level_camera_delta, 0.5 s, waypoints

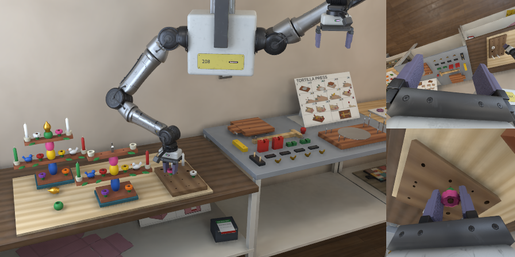R -103 939 1758, 0 100 0, -92 0 38, 32. L 500 318 1548, 0 100 0, -99 0 11, 94. Base. Camera 1037, 0 39 92, 100 0 0

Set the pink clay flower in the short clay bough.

R432321455506527497496 L500500500 B500500500
